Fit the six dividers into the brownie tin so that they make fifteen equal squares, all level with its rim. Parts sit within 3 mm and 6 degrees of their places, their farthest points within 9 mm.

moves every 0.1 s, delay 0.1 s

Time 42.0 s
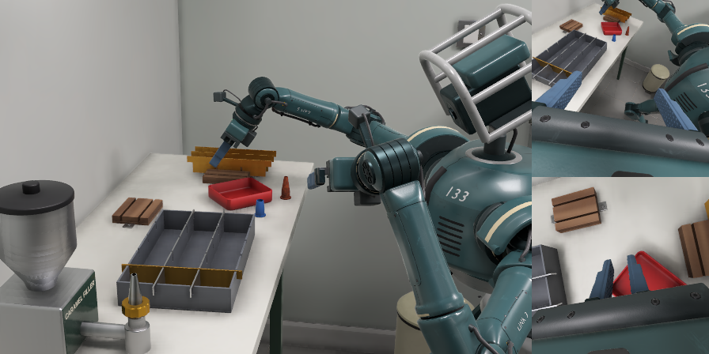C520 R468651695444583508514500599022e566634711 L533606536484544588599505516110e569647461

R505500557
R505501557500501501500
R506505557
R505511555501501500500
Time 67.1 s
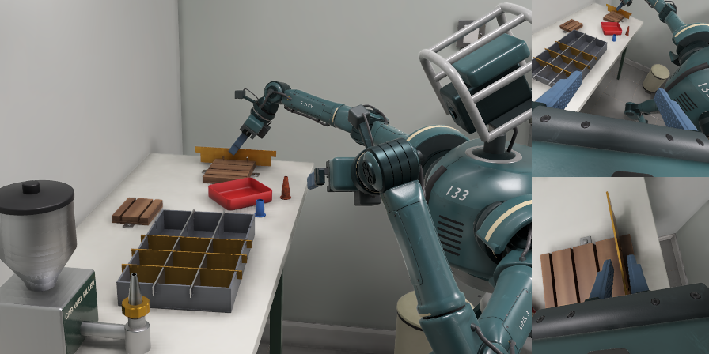C520 R475669762441580510516500599022e567635712 L533606536484544588599505516110e569646460

hold
hold
hold
R500500499500500500478
hold
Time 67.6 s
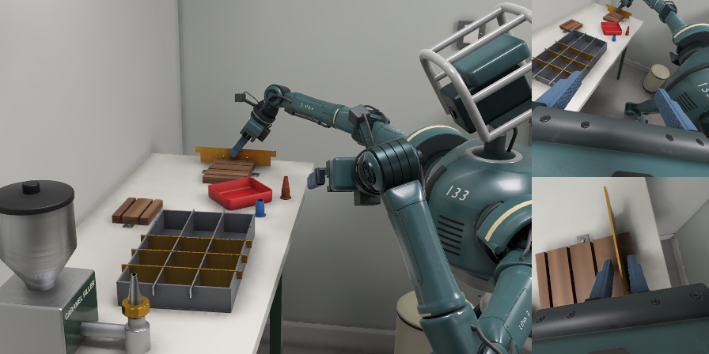C520 R475670762441581510516500599022e567635712 L533606536484544588599505516110e569646460

hold
hold
hold
hold
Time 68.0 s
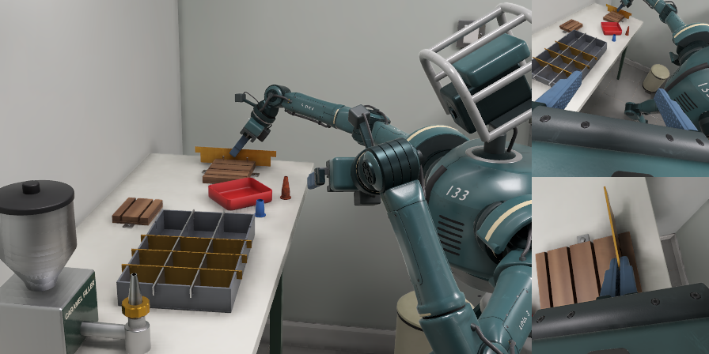C520 R475670762441580510516500599002e567635712 L533606536484544588599505516110e569646460

R500497500
R500492500
R500482499
R500470497
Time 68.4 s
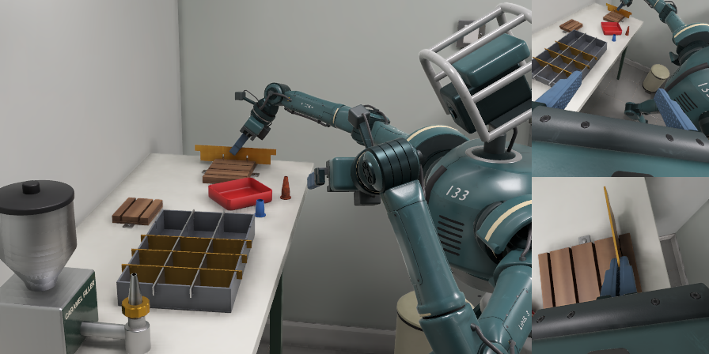C520 R475666762442581510516500599002e566634711 L533606536484544588599505516110e569646460

R498462489
R497461474
R496468460
R496479450500499500500
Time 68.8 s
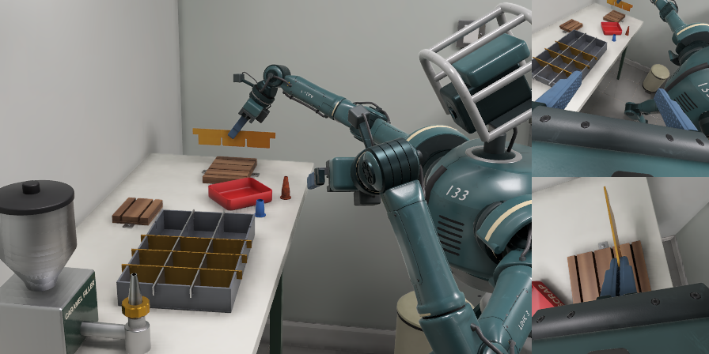C520 R474651752441580510516499599002e568632712 L533606536484544588599505516110e569646460

R495490446
R495497443499499499500
R494500442499499499500
R494501442
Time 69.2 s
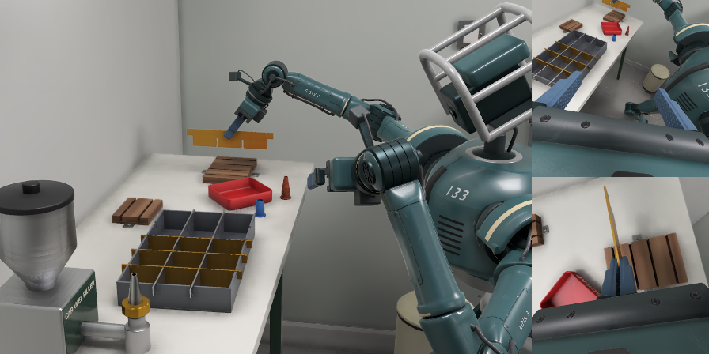C520 R472649729442581509515500599002e574631713 L533606536484544588599505516110e569646460

R494501444500499499500
R494500444
R494500443499499499500
R495501443499499499500
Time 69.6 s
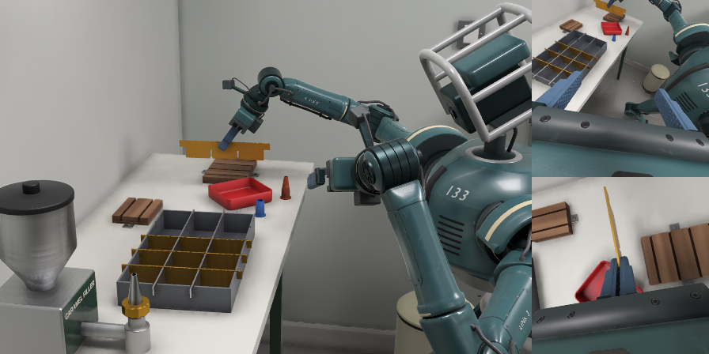C520 R470649702443582508514500599002e570633713 L533606536484544588599505516110e569646460

R495500443
R494500444500499499500
R494500443e471504490
R494500443
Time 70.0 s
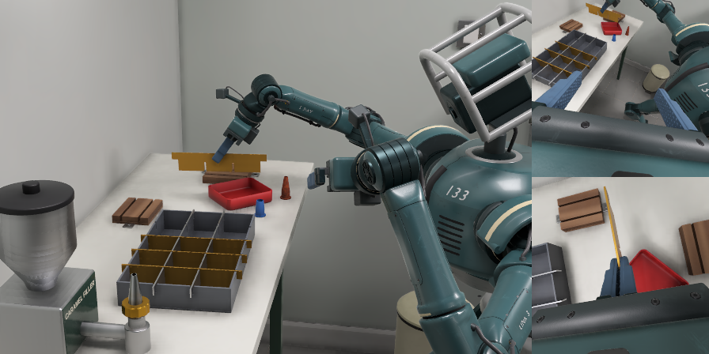C520 R468649681444582508513500599002e559635709 L533606536484544588599505516110e569646460

R494499443500499500500
R494501443499498499500
R494501443
R495501443
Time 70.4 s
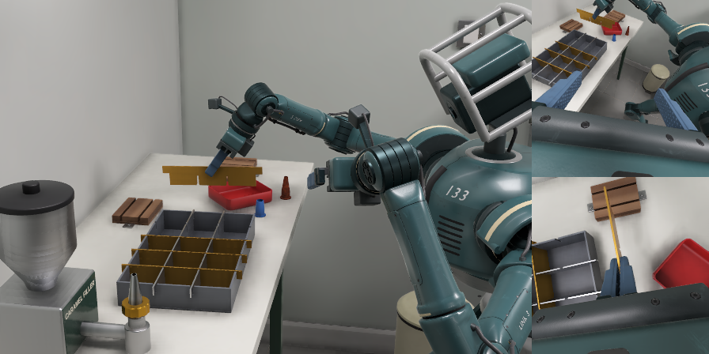C520 R466649657444583506511500599002e545637700 L533606536484544588599505516110e569646460

R495502445500499499500
R495505446
R495508452
R496511462
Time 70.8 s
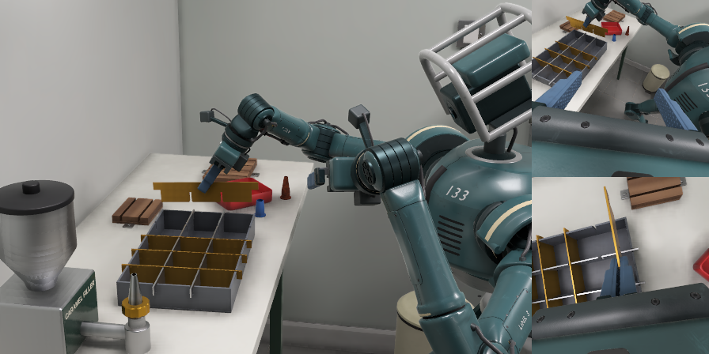C520 R464651634445583506511500599002e531639688 L533606536484544588599505516110e569646460

R497512474
R499511486
R500508495
R500504498
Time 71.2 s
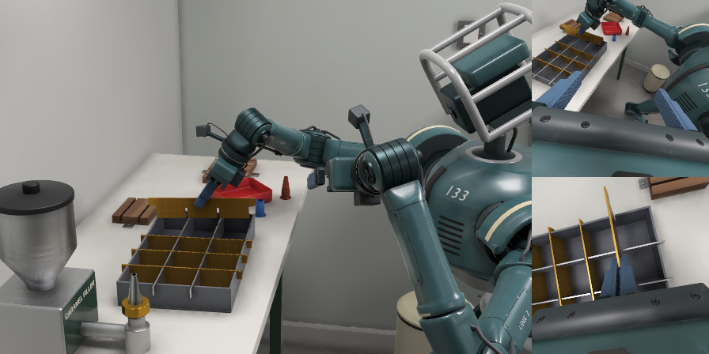C520 R463655627445583506511500599002e528641683 L533606536484544588599505516110e569646460

hold
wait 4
R500500501
hold
hold
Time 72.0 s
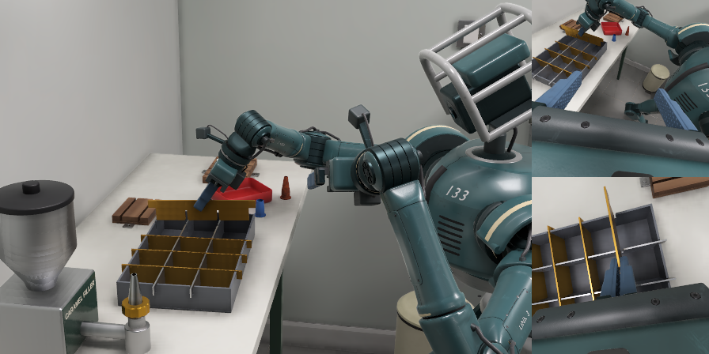C520 R463656627445583506511500599002e528641683 L533606536484544588599505516110e569646460

hold
R501501500
R501502501
R501504501500500501500
R500505500
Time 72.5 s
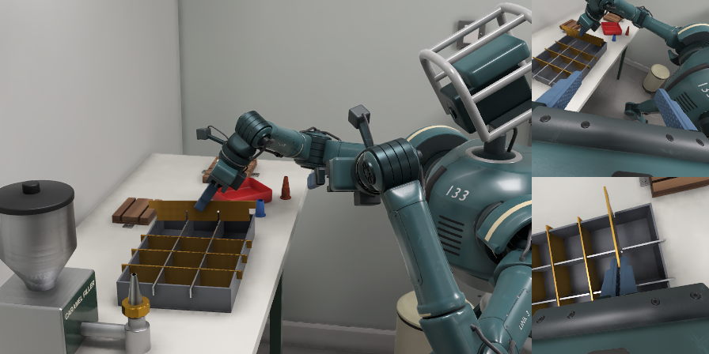C520 R463657627444583506510500599002e529641684 L533606536484544588599505516110e569646460

R500506500
R500505501
R500506501
R500506500
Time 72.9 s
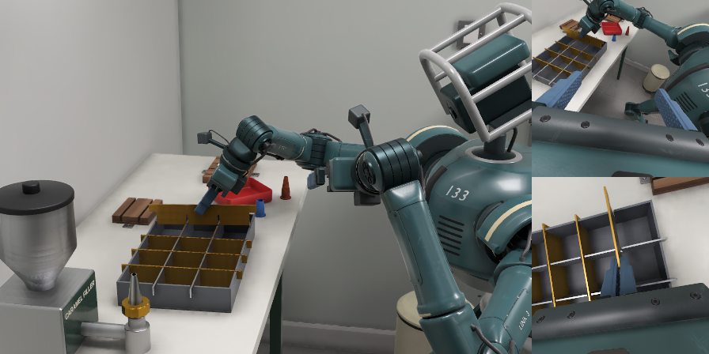C520 R463659627444583506510500599002e529642684 L533606536484544588599505516110e569646460

R500506499
R500506500
R500505500
R499505500
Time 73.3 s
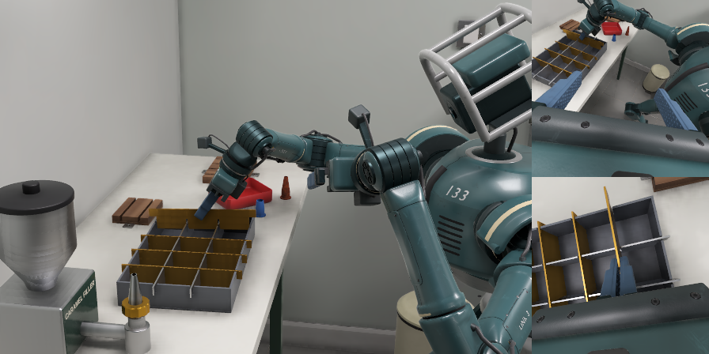C520 R463662627444583506510500599002e530643685 L533606536484544588599505516110e569646460

R498504500
R498505500
R499505500
R500506500500500501500
